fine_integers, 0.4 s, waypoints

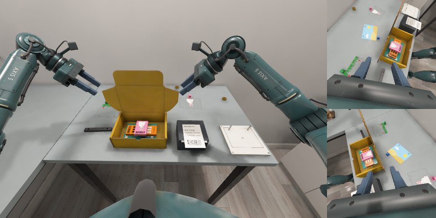R 538 -144 217, 21 62 -76, 95 -32 0, 46. L 584 214 217, 3 -64 -77, -100 -6 1, 55. Base. Head -7 41. Camera 114 -10 488, 75 -9 -66, -12 -99 0
53780,-14371,21716,-21234,-15314,-7870,4629,58431,21397,21718,18746,-17652,6773,5534,0,0,0,-1199,7197

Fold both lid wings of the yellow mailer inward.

54356,-13897,22165,-21208,-15377,-7825,3379,59331,21230,21642,18652,-17807,6699,3384,16,14,-1,-1187,7189
